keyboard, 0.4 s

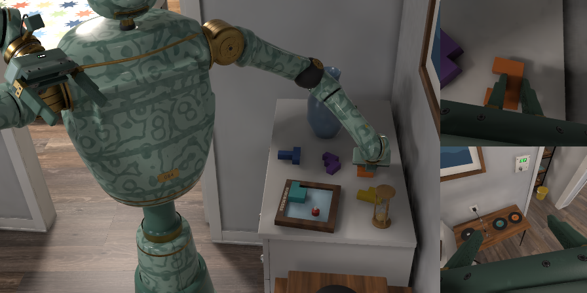R -282 453 801, 66 54 -52, -48 -24 -85, 110. L 414 1087 1417, 14 78 61, 98 -1 -22, 24. Base. Camera 1118, -4 57 82, 100 7 0

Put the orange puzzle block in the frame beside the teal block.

L> a7 r45 s3 k3 q6 j1 x23
